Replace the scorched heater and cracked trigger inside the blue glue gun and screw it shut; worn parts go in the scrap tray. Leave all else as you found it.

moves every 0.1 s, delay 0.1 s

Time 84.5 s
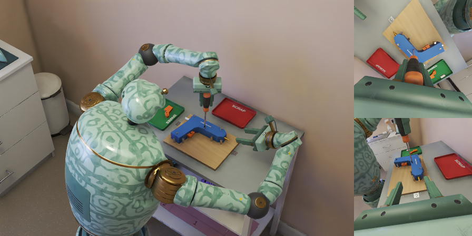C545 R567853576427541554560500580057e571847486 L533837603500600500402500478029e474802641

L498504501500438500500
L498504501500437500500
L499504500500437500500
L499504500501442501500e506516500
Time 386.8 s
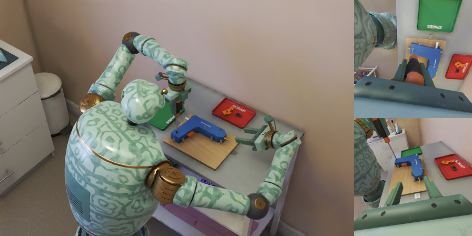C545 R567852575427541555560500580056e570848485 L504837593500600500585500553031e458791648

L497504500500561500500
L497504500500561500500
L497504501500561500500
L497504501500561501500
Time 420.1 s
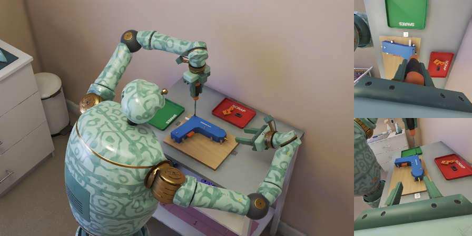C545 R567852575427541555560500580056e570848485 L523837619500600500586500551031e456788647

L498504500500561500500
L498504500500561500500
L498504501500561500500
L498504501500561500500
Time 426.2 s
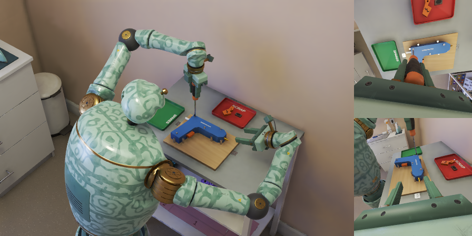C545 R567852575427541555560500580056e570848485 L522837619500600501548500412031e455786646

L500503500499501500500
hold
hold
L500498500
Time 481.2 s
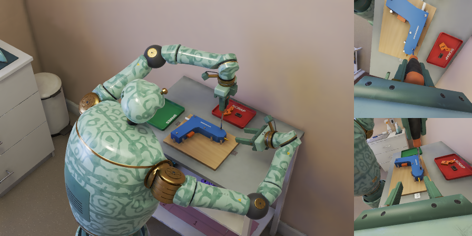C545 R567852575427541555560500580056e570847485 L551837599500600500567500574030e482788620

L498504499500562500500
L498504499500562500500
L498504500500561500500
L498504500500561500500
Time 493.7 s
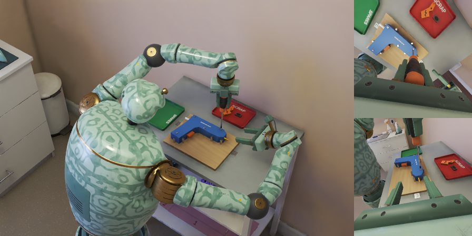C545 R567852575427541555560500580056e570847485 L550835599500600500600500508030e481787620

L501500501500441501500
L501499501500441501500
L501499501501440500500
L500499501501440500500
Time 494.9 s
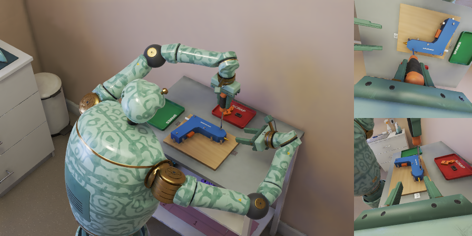C545 R567852575427541555560500580056e570847485 L551835600500600500411500545030e481787621

L498499500500440501500
L498501499500440500500
L497503499500444500500
L498505499500464500500
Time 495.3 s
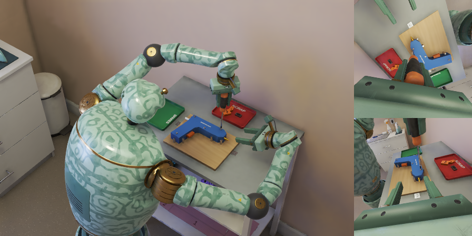C545 R567853575427541555560500580056e570847485 L550836600500600500408500462030e480787622

L499506499500490500500
L500505500500522500500
L501504500500546500500
L502504500500558500500
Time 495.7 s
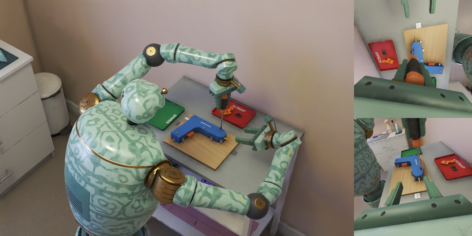C545 R567852575427541555560500580056e570847485 L550837600501600500408501462030e481788622

L502504500500561500500
L501504499500561500500
L501504499499561500500
L501504499499561500500
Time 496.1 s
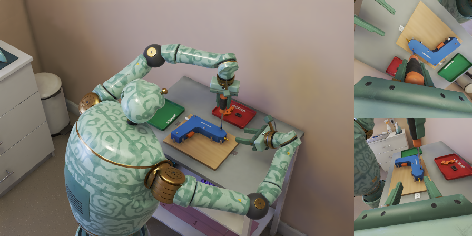C545 R567853575427541555560500580056e570847485 L551837600500600501411500545030e481788621

L501504499499561500500
L501504498500561500500
L500504498500561500500
L500504498500561500500
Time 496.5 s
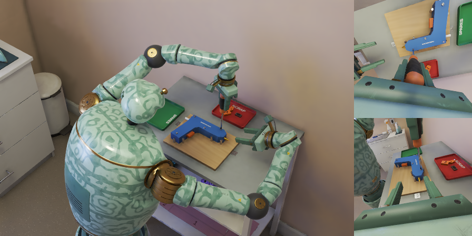C545 R567852575427541555560500580056e570847485 L551837600500600500476500597030e482788620

L499504498499562500500
L499504498499562500500
L499504498500561500500
L498504498500561500500
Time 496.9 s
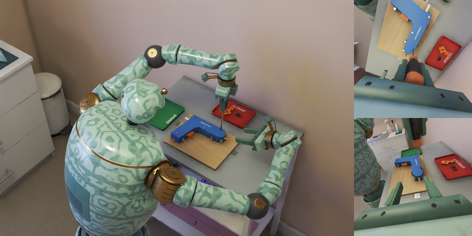C545 R567852575427541555560500580056e570847485 L551837599500600500559500581030e482788620

L498504498500561500500
L498504499499561500500
L498504500499561500500
L498504500499562500500
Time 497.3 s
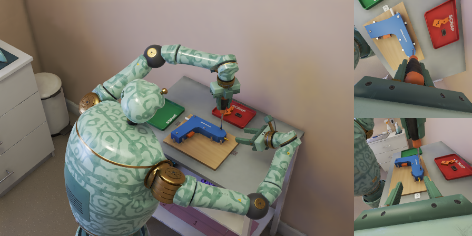C545 R567852575427541555560500580056e570847485 L550837599500600500600500508030e481788621

L498504500500562500500
L498504500500561500500
L498504501499557500500
L499504501499537500500
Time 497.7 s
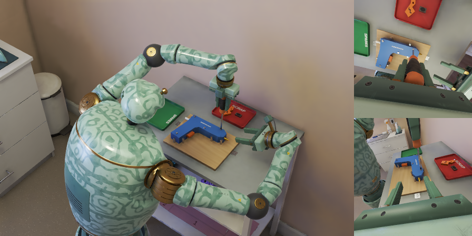C545 R567852575427541555560500580056e570847485 L550837599500600501571500429030e481787622

hold
L500504499500504500500
hold
hold
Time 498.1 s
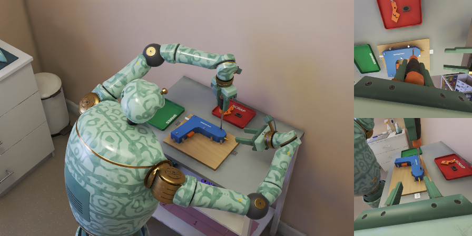C545 R567852575427541555560500580056e570847485 L549837599500600500553500415030e480787622

L500498500
L500494499500497501500
L500493499500476500500
L500496498500454500500
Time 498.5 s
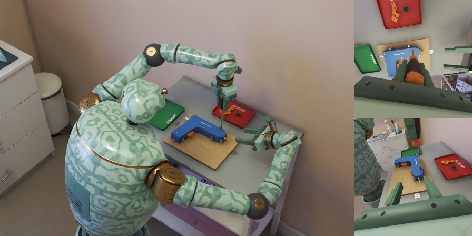C545 R567853576427541555560500580056e570847485 L550836599500600500558500418030e481787621

L500498499500443500500
L501499499500441500500
L502499499500440500500
L501499500500440500500
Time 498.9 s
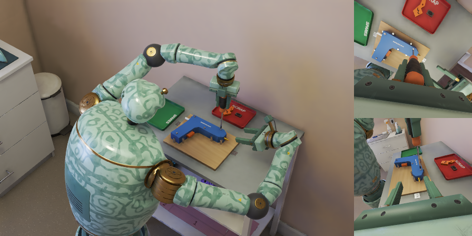C545 R567852575427541555560500580056e570847485 L550835599500600500599500486030e481787620

L501500501500440500500
L501500501500440500500
L501499501500440501500
L501499501500440501500
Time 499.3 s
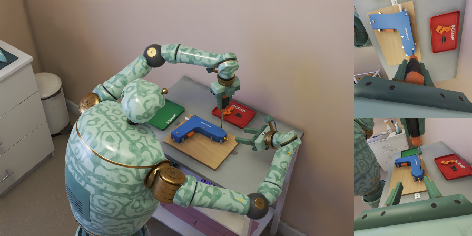C545 R567852575427541555560500580056e570847485 L551836599500600500575500566030e481787620

L500499501500440500500
L499500501501440500500
L499499502501440501500
L499499501500441501500
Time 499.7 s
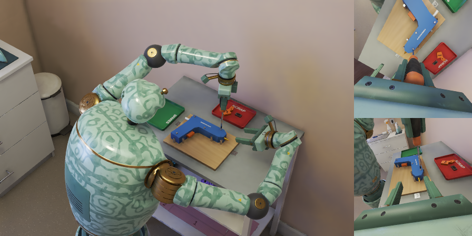C545 R567852575427541555560500580056e570847485 L551836600500600500498500600030e482787620

L499499501500440500500
L498500501500440500500
L497499501500440501500
L497499501500440501500
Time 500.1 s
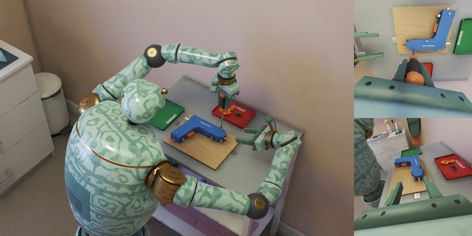C545 R567852575427541555560500580056e570847485 L551836600500600500422500563030e481787621

L497499501501440501500
L497499500501440500500
L498501499500440500500
L498502499500444500500
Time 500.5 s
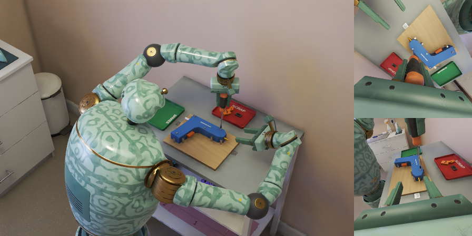C545 R567853575427541555560500580056e570847485 L550836600500600501402500482030e480787621

L498505499500464501500
L499507499500490500500
L500505500500519500500
L500504500500540500500
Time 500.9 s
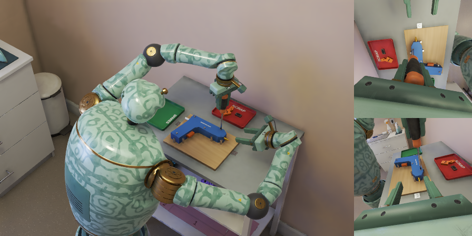C545 R567852575427541555560500580056e570847485 L550837600501600500415501447030e480788622

L501504500500550500500
L501504500500552500500
L501504500500552500500
L501504499500552500500
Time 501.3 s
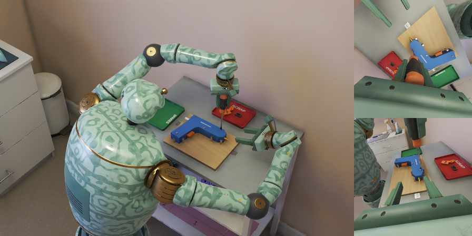C545 R567852575427541555560500580056e570847485 L550837601501600500401501513030e481788622

L501504499500553500500
L501504499500551500500
L501504499500541500500
L501504499500529500500
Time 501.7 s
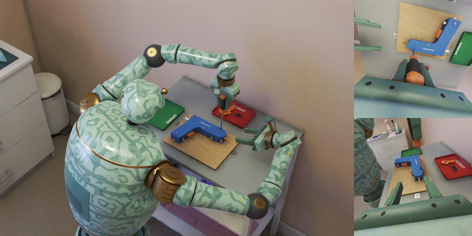C545 R567852575427541555560500580056e570847485 L551837600500600500433500574030e481788621

L500504500500519500500
L500504500500512500500
L500504500500507500500
hold
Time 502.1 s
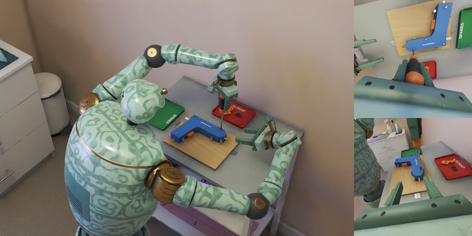C545 R567852575427541555560500580056e570847485 L551837600500600500452500587030e481788621

hold
L500504500500497500500
L500502500500494500500
L500496500500495501500
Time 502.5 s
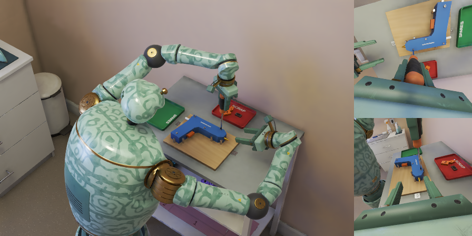C545 R567852575427541555560500580056e570847485 L551837600500600500449500586030e481788621

L499488500
L495481498499503499500
L490480495498509498500
L487485494496521496500
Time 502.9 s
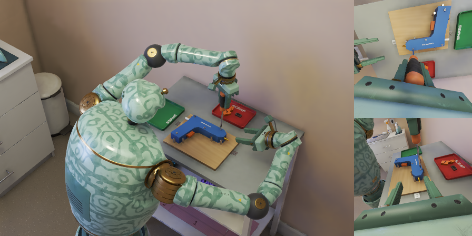C545 R567852575427541555560500580056e570847485 L550832600501600499450501586030e480785621

L485491492494532494500
L484495492494538492500
L484496492495539490500
L484497491495538489500
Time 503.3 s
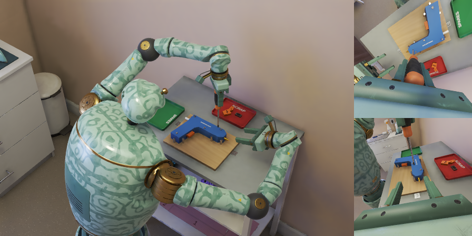C545 R567852575427541555560500580056e570847485 L544829597508599490494510599030e472785631

L483498491496537489500
L483498492497537488500
L484498492498538487500
L484497491498537485500
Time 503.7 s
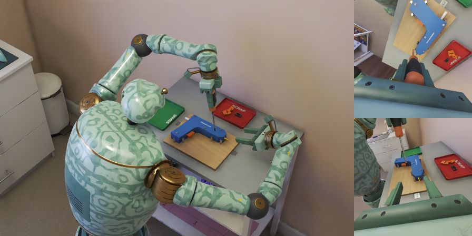C545 R567852575427541555560500580056e570847485 L538828593516596479548511587030e465788641

R499497499 L484497491499536484500
R498485497498501498500 L483497492500536483500
R497471495496503496500 L483498492501536483500
R494458494495505495500 L483498491502535482500e483511516
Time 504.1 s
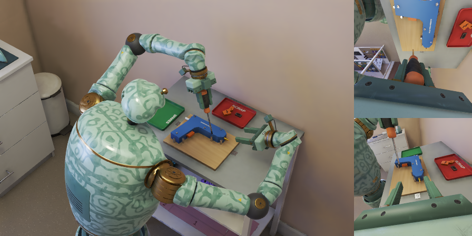C545 R567849575428543555561500579056e571844484 L531827589524591468587495549030e459794649

R489452493495505495500 L484497491503534480500
R480453493494506494500 L484497491503534479500
R470458495494506494500 L484498492504533479500
R460467498494506494500 L484497492504532478500
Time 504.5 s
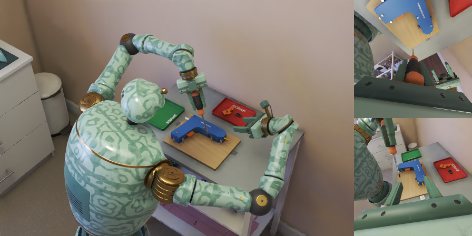C545 R560830572437553557568501574056e572835482 L525826586531585457594466502030e452799655

R453477500494506494500 L484496492505531476500
R449485502494506494500 L484497492506530476500
R448491503494505494500 L485498493506527477500
R452494503495505495500 L490498495504517486500
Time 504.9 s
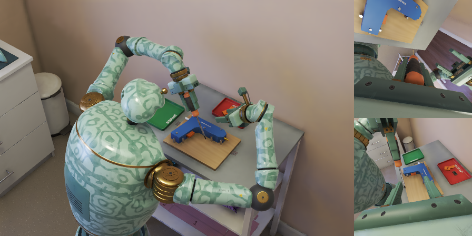C545 R541821573448564556574501567056e573829485 L518825583538577448569439461030e446806660

R459495503496505496500 L496499498501507495500
R468496501497504497500
R476497501498503498500
R486498500499501499500
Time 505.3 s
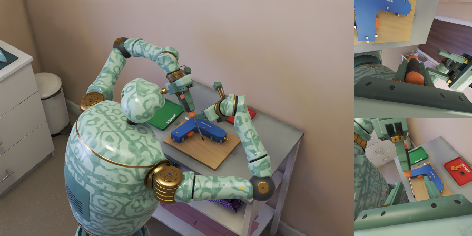C545 R525820574456570556578500562056e573824491 L516825582539574446559434453030e446807660

R494498500
hold
R500499500500500500500
R499501500
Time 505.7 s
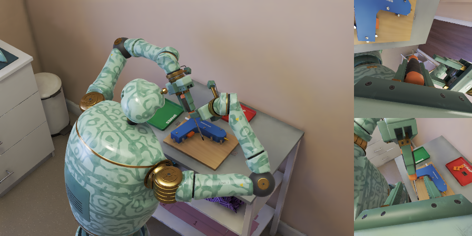C545 R523819574456571556579500562056e573824492 L516825582539574446559435453030e446807660

R495508505501503498500
R491514509502506497500
R488517512502505497500
R489517513
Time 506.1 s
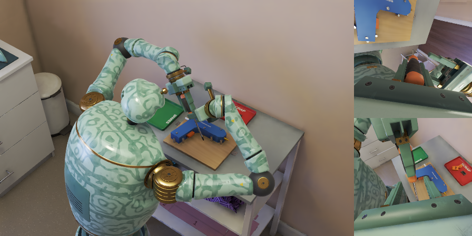C545 R520824577462571559582496557056e573825494 L516825582539574446559435453030e446807660

R491514511
R494510508
R496505504
hold
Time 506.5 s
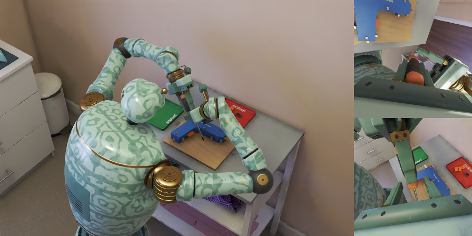C545 R517829581462571560582496557056e573827497 L516825582539574446559435453030e446807660

hold
R499499499500500500460
R499499499500500500460
R500499499500500500460
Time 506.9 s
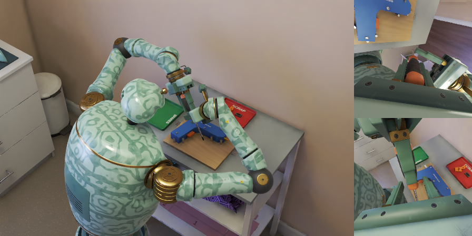C545 R517829581462571560582496557026e573827497 L516825582539574446559435453030e446807660

R500500500500500500474
hold
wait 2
L499499499500500499520
hold
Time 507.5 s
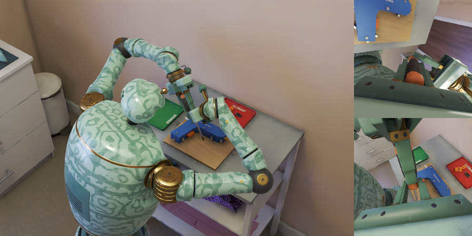C545 R517829581462571560582496557026e573827497 L517825582539574446559434453030e446807660

hold
R499499499
L496494504
L491484511
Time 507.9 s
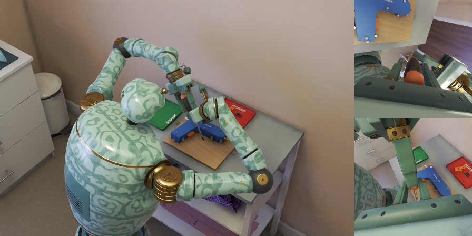C545 R517829581462571560582496557026e573827497 L516824582540574446559434453050e445807660

L486474518
L481467523
L479464526500499501500
L477463528499498502500
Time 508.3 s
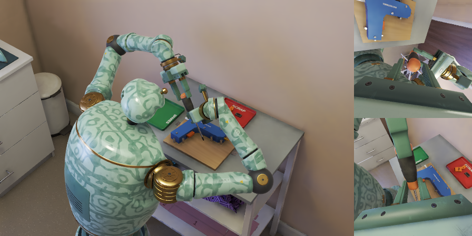C545 R517829581462571560582496557026e573827497 L509812592540574446559434454050e436803662

L475469531499497503540e469490501
L472479536498495503540e464498503
R506501501495507505500 L469490539497494504540
R516503502485521513500 L467500540497494504520
